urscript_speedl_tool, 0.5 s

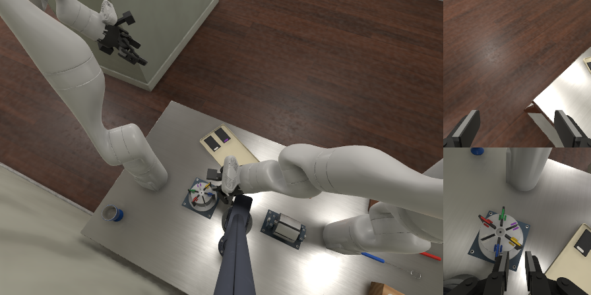R -9 675 193, -53 83 16, 11 -12 99, 20. L -287 577 635, 53 82 22, 41 -2 -91, 85. Camera 1644, 0 91 42, 100 0 0

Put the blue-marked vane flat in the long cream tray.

speedl(in_tool([0.002, -0.048, 0.005, 0.08, -0.01, 0.25]), a=5) # right
rq_move(195) # right
speedl(in_tool([0.000, 0.000, 0.000, 0.00, 0.00, 0.00]), a=5) # left
rq_move(0) # left
